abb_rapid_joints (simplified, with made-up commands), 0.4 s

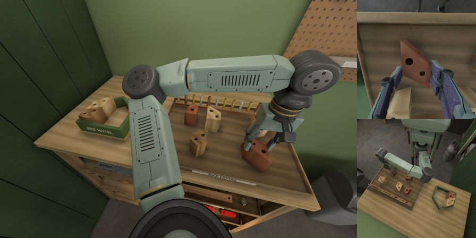R joints -23 106 67 121 64 100 87, 500 -250 82, 0 -1 -100, 19 98 -1, 55. Torso joints 597. Base. Head 2 45. Camera 237 3 450, 71 2 -70, 3 -100 0
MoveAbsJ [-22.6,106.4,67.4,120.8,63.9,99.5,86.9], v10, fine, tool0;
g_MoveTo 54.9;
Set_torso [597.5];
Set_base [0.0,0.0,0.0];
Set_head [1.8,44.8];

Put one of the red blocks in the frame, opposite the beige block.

MoveAbsJ [-22.4,108.1,64.9,118.6,61.5,101.5,87.4], v60, fine, tool0;
g_MoveTo 46.1;
Set_base [-0.1,0.0,0.0];
